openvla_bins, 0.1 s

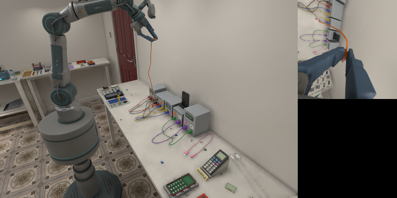R 34 -355 992, 60 55 58, 68 -73 -2, 9. Base. Camera 776, -5 -88 -47

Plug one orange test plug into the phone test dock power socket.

128 128 128 128 128 128 13 128 128 128
